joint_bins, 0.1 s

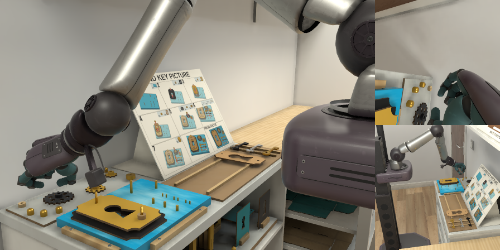R joints 6 62 35 104 30 -43 -102, 617 157 67, 50 -43 -75, 65 76 -1, 12, tips 17 28 107, 17 66 108, 7 43 74, -10 40 66, -22 40 59. Torso joints 791. Base. Camera 7 582 346, 53 -82 -22, -84 -55 0

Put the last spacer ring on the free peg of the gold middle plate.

123 136 125 113 131 129 124 31 128 128 128 128 128 128 128 128 128 128 128 128 128 128 128 128 128 128 128
